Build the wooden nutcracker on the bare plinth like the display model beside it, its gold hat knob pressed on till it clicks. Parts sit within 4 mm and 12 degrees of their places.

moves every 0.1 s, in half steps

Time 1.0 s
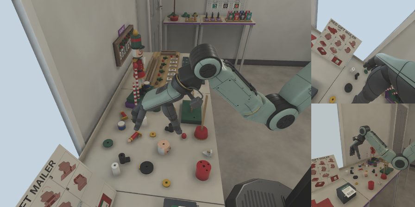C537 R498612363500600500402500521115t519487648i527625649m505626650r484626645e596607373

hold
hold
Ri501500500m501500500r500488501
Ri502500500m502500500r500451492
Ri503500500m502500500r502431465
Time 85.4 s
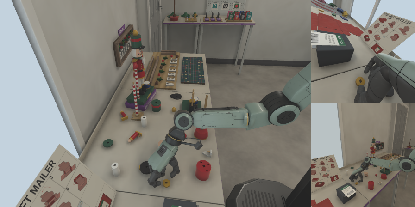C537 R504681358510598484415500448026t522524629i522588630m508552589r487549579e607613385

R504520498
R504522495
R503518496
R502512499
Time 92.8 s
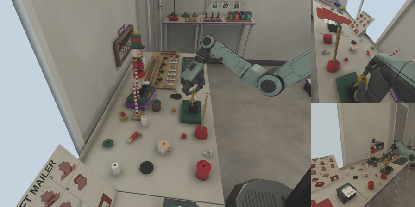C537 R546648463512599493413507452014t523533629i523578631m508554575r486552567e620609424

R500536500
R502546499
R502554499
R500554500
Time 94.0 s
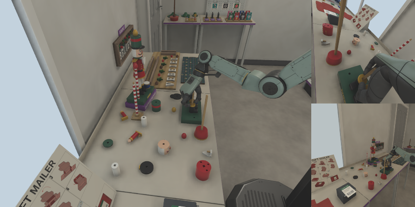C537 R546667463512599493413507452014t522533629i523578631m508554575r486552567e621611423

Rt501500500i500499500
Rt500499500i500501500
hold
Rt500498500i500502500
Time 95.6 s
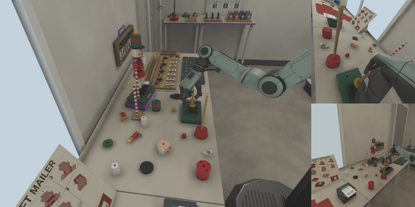C537 R545658463511599494413507452022t522527629i522585630m508553590r486548579e621610423

R491438505
R493438504
R493440504
R493448504
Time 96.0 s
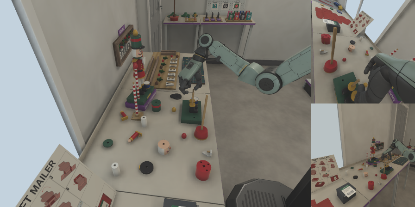C537 R543645464511599494413507452022t522527629i522585630m508553590r486548579e618608426

R496464502
R498478501
hold
hold
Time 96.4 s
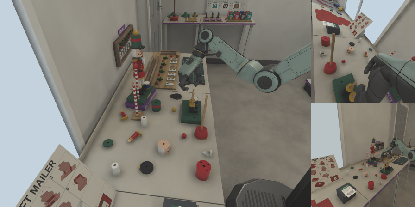C537 R543641464512599493413507452022t522527629i522585630m508553590r486548579e617607427

hold
Rt500500501i500502503m500500501
Rt501494509i500510512m499501513
Rt501480518i501524519m498515539
Rt501470517i506533514m499551554
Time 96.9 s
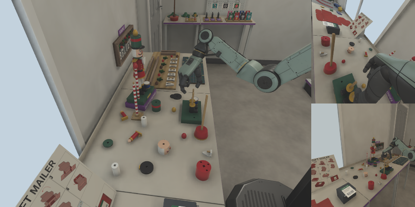C537 R543641464512599493413507452051t523513644i523606648m506560621r486548579e617607427

Rt500470508i507523506m501566542
Rt497482501i506509500m502548516
Ri503504499m502526502
Rt497496499
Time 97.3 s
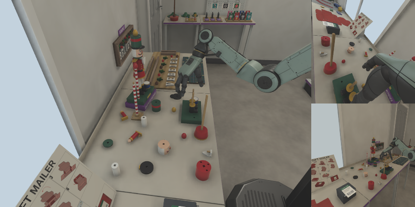C537 R543641464512599493413507452114t520489648i530621650m508622650r486548579e617607427

Ri501506498m500506500
hold
R492496498t500504501i501496500m500497499
R480492493501498502500t500508501i500494500m500493500
R462490484502498504500t500511501i500493499m500490500
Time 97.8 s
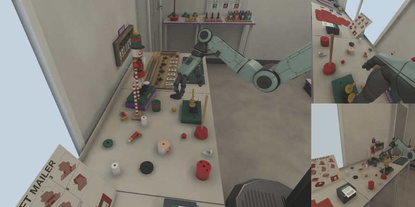C537 R541640464511599494413507451109t520492649i531618651m508622650r486548579e615606427

R443492472503498505500t500511500i500493498m500490500
R430500461503498505500t500510500i500493499m500490500
R422514449504498507500t500510500i500492500m500490500
R427528446504498507500t500510500i500491500m500489500
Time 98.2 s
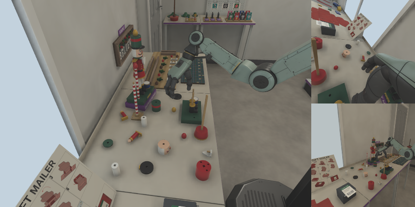C537 R526640456508600496413505450084t520505649i530608650m508608650r486548579e609604424

R437536452504498507500t500511500i500490500m500489500
R453534464t500510500i500489500m500489500
R469526476502500504500t500510500i500489500m500489500
R482514487502500504500t500509500i500490500m500494500
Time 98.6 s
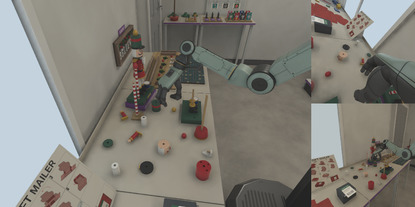C537 R515647448505600498414504449056t520518649i530594650m508594650r486548579e605603420

R493506495t500502500i500495500m500495500
Rt500502500i500497500m500496500
R500500500i500499500m500499500
Rt500510499i500495500m500496499r500500498
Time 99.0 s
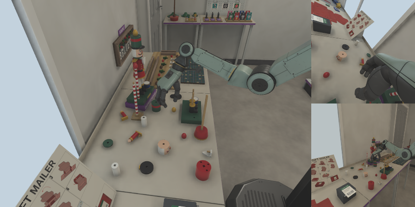C537 R514648447504600499414503449046t520523649i530588650m508588650r486548579e605604420

Rt500502500i500499500m500499500r500500501 B504500500
Rt500506499i500497499m500496499r500500499 B515500500
Rt500497500i500502500m500501500r500500501 B529500501
B537500501
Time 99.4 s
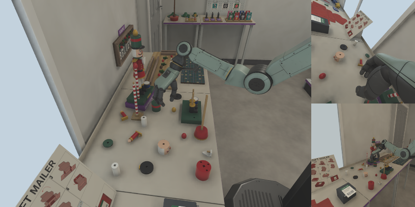C537 R508647448503600499414502449038t520528648i530585649m508586649r486548579e599604421

Rm500502501 B536500501
B526500500
B512500500
hold
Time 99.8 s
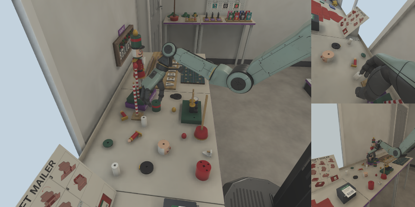C537 R495649451505600498414503449043t520525648i530587650m508588650r486548580e587603423

hold
hold
hold
hold
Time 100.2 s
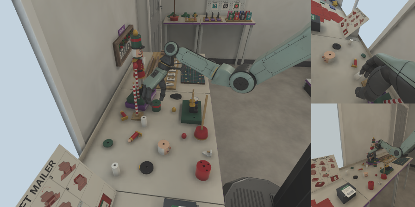C537 R496648450504600499414503449043t520525648i530587650m508588650r486548580e588604423

hold
hold
hold
hold
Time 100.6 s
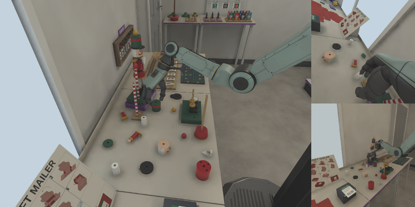C537 R496648450504600499414503449043t520525648i530587650m508588650r486548580e587604423

R488510495
R477520487501500502500
R463534479502498504500
R452544474502498504500
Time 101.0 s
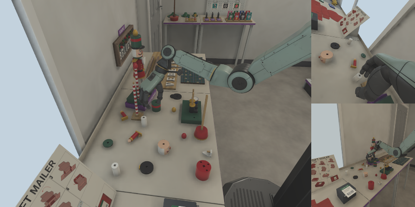C537 R491653448503600499414502449043t520525648i530587650m508588650r486548580e585602422

R446550477502498504500
R446550481502498504500
R459540488500498504500
R476526493500498504500
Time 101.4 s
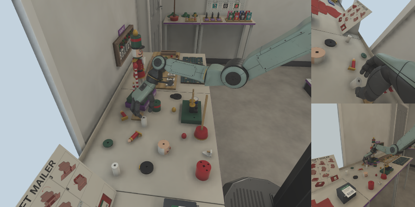C537 R480663444501600500415501447043t520525648i530587650m508588650r486548580e577596423

R490512499
hold
hold
R500500500
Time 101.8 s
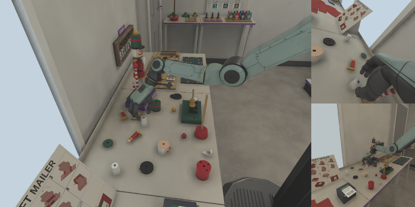C537 R479664444500600500415500447043t520525648i530587650m508588650r486548580e576595423

hold
hold
R502502499
R501508497
R501510497
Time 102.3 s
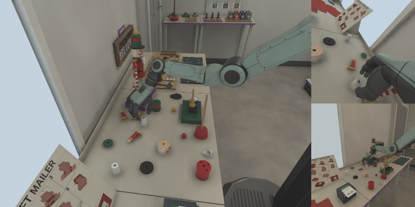C537 R479666444500600500415500447043t520525648i530587650m508588650r486548580e576595423

R501510497
R501510497
R502512499
R500512500
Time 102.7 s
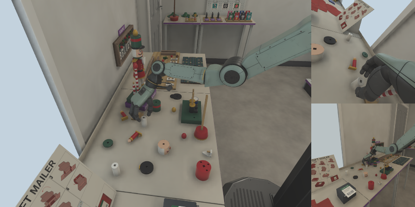C537 R479668443500600500415500447043t520525648i530587650m508588650r486548580e576595423

R500510500
R500510500
R500510500
R500510500
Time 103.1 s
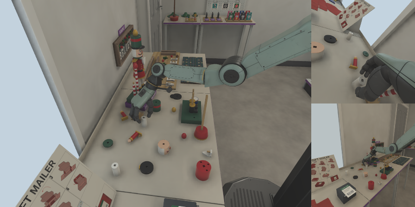C537 R479670443500600500415500447043t520525648i530587650m508588650r486548580e576594423

R500506500
hold
hold
Rt500503500i500498500m500497500
Rt500505500i500496500m500495500
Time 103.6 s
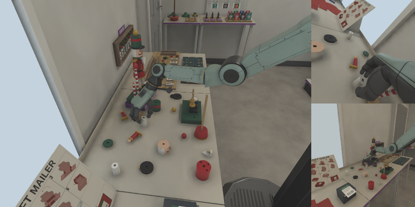C537 R479671443500600500415500447040t520526648i530586650m508586650r486548580e575594423

Ri500496500m500495500
Rt500504500i500496500m500495500
Rt500503500i500496500m500495500
Rt500503500i500496500m500495500
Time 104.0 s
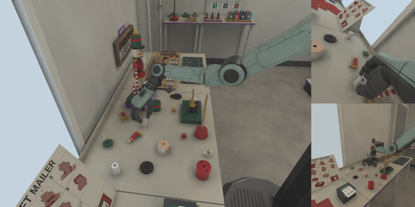C537 R479671443500600500415500447029t520531648i530581650m508579650r486548580e575594423

Rt500503500i500496500m500495500
Rt499503500i500496500m500495500
Rt499504500i500496500m500495500
Rt500499500i500496500m500499500
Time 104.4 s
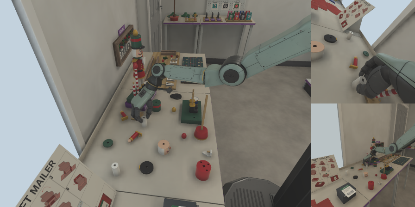C537 R479671443500600500415500447023t519533649i530576650m508574651r486548580e575594423

Ri500495500
Rt500504499i500499500m500497499
Rt501512498i500498499m500494498r500500498
Rr500500496
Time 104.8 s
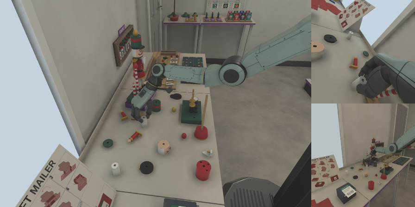C537 R479671443500600500415500447021t520534649i531575650m508574650r486548578e575594423

R500496500t501512498i499496499m500494498
R500486500t500512497i499495498r500500496
R500478500m500493497r500500497
R500474500r500500497
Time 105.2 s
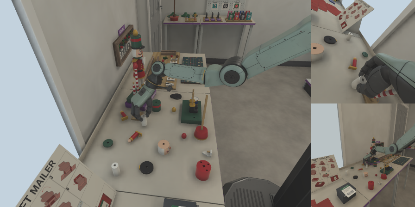C537 R479668443500600500415500447020t520535649i531575650m508574650r486548574e576595423

R503476501500502500500r500501497
R508484502500508500500t500512497i499494499r500501497
R519484506500514500500t500513497m499493497r500501497
R532474512501518502500r500501497
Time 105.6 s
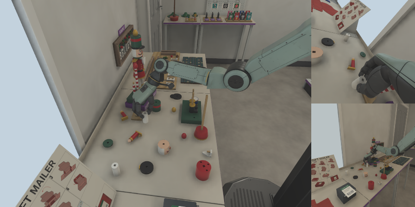C537 R482663444500600500411500454020t520535649i531575650m508573650r486550570e580599421

R543468515501520502500t501515496i499493498m499492497
R553464517500522500500t501516495r500502498
R557460517501524497500
R562460518502526499500m500492496
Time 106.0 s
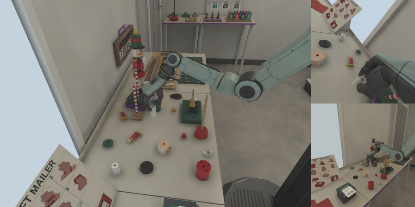C537 R494655448499600501405500470019t520536648i531575650m507573650r486552567e592609417

R571456521500530500500i499492497
R577452524499534498500
R581452527501536497500
R582454526501534497500
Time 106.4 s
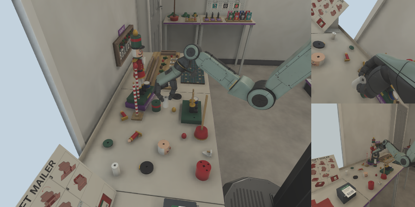C537 R511644453499600502400499496019t520535648i531574650m507573649r486552567e605617412

R583454527501534497500
R585454531499536498500
R585456534499536498500
R582458533499534498500
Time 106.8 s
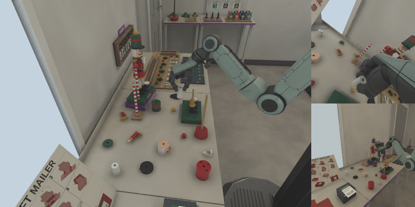C537 R530634459499600502403499522019t520535648i531575650m507573649r486552567e616621408

R568466529499530498500
R552476524497526499500
R529486516496520497500
R511494508499512498500
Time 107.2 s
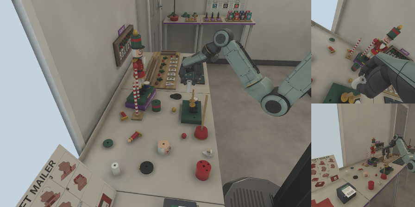C537 R540629463499600500408499539019t520535648i531574650m507573649r486552567e620622407

R501498502501506497500
hold
hold
hold
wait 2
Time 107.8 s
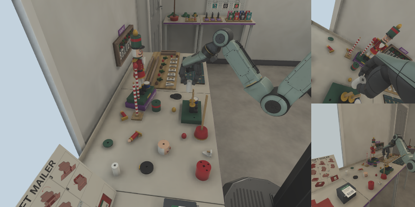C537 R540629464500600500409500541019t520535648i531574650m507573649r486552567e619622407

hold
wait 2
R511500499
R522500495
R527500495503502501500
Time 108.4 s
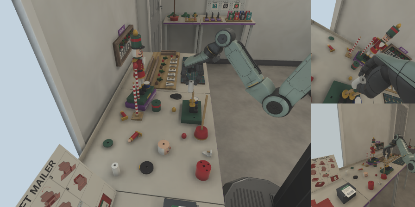C537 R543629463500600500409500541019t520535648i531575650m507573649r486552567e621622406

R527500495t500516496i498492498m500493498
R520506496
R509508500
R502512499
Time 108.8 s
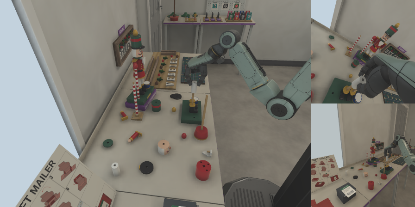C537 R546630462500600501409499542019t520536649i531575650m508574650r486552567e624623403

R500512500
R500512500
R500510500
hold
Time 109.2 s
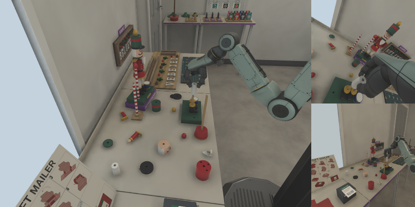C537 R546633462500600501409499542019t520536649i531575650m508574650r486552567e625624402

hold
hold
R500508500
R501520497
R501532497
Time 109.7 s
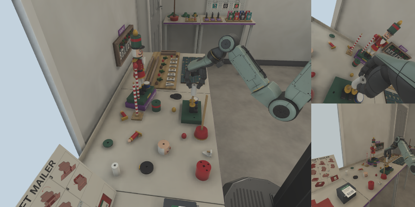C537 R546635462500600501409499542019t520536649i531575650m508574650r486552567e626624401

R500542500
R500548500
R500548500
R500540500
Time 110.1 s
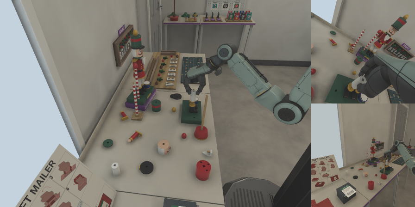C537 R546645462500600501409500542019t520536649i531575650m508574650r486552567e630625398

R500530500
R500522500
R500516500
hold
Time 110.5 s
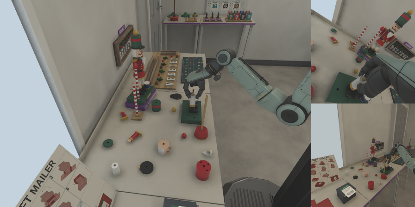C537 R546650462500600501409500542019t520536649i531575650m508574650r486552567e631625396

hold
Rt500511497i499494498m500494498
Rt500504499i500498499m500498499
Rt500499500i500501500m500501500
hold
Ri500501500m500501500
Rt500499500i500501500m500501500
Rt500497500i500503500m500503500
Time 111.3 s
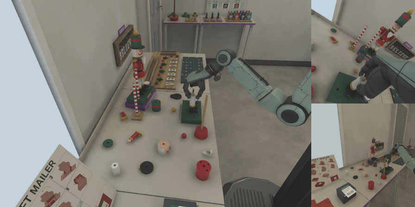C537 R546651462500600501409499542024t519533649i531577650m508576650r486552567e631625396

Rt500493500i500507500m500509499r500498503
Rt500491500i500509500m500511499r500497507
Rt500494500i500507500r500497508
Ri500504500r500499507
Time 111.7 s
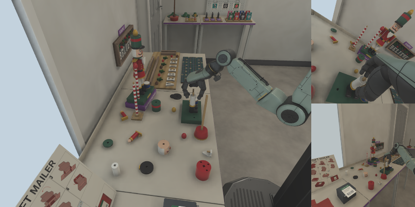C537 R546651462500600501409499542043t519525649i531586650m508587650r486548575e631625396

Rr500500505
hold
Rr500500502
R499498498
R498486492
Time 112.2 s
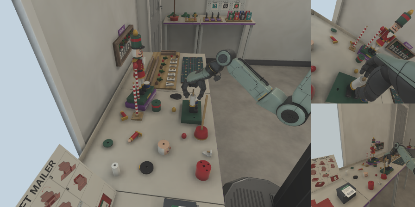C537 R546650462500600501409499542044t519524649i531587650m508587650r486549579e631625396

R494474485500502500500
R492466481
R488468479498500501500
R478484473496500502500
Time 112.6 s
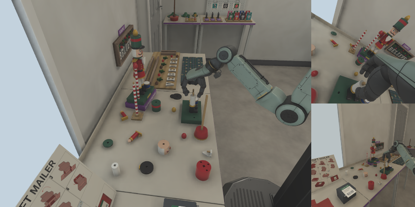C537 R544644458500600501409499542044t519524649i531587650m508587650r486549579e630625396

R465502465494502501500
R447512449494502501500
R436514437495502503500
R429516429493502504500
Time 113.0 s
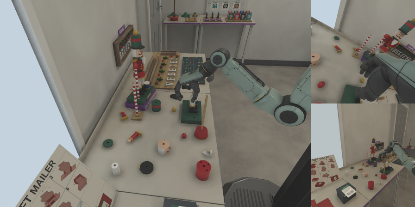C537 R533646448499600497410500544044t519524649i531587650m508587650r486549579e628625396

R426518427493502504500
R423520426493504504500
R424520428494504506500
R424518428494502506500
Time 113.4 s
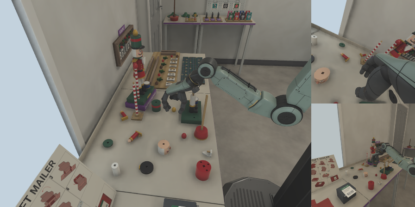C537 R516650431496600492411500546044t519524649i531587650m508587650r486549579e622624395

R424518428493502504500
R423516426493504504500
R424518428494504506500
R424518428496502505500
